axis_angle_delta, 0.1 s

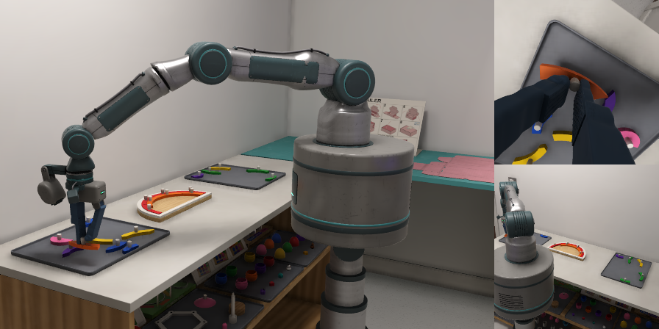R 687 328 829, 0 -1 -100, 99 -13 0, 10. Base. Camera 133 1584 1332, 11 -97 -23, -99 -12 2

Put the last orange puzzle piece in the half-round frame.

position: 0.3 -1.9 1.8; rotation: -0.02 0.02 -1.00 3.5; gripper: 0.9
base: 0.0 0.0 0.0
